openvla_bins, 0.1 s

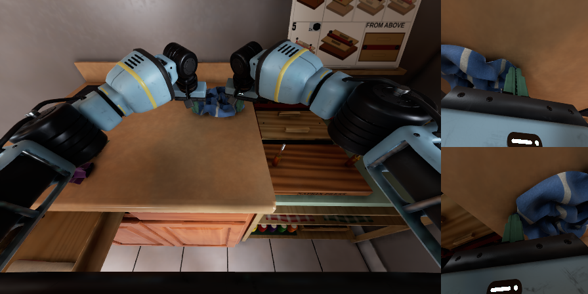R 77 -159 598, 2 39 92, -97 -21 11, 0. L -101 -153 593, 4 39 92, -100 -6 6, 1. Base. Head 0 49. Camera 1259, 0 -66 -75

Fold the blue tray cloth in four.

128 127 127 128 128 128 1 128 127 126 128 128 128 0 128 128 128 128 128
